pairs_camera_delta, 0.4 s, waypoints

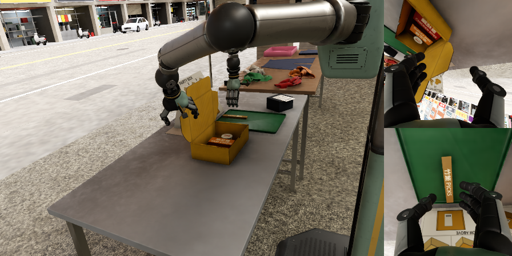R 252 -150 1605, 10 92 39, -44 39 -81, 46, tips 0 -33 144, 23 31 146, 0 31 147, -23 30 147. L -45 -44 1069, 15 51 85, -91 40 -8, 90, tips 0 55 145, 23 -53 147, 0 -53 147, -23 -53 147. Base. Camera 614, -9 -92 -39

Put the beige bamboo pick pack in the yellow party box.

R: position x=+3 y=+58 z=+25 rotation rx=+0.2 ry=-0.3 rz=+0.1 grip=-6 thumb thumb_x=+0 thumb_y=+5 thumb_z=+0 index index_x=+0 index_y=-2 index_z=+0 middle middle_x=+0 middle_y=-4 middle_z=+0 ring ring_x=+0 ring_y=-3 ring_z=+0 | L: position x=-1 y=+1 z=+0 grip=+1 thumb thumb_x=+0 thumb_y=+0 thumb_z=+0 index index_x=+0 index_y=+0 index_z=+0 middle middle_x=+0 middle_y=+0 middle_z=+0 ring ring_x=+0 ring_y=+0 ring_z=+0 | base forward=+0 left=+0 turn_left=+0.0
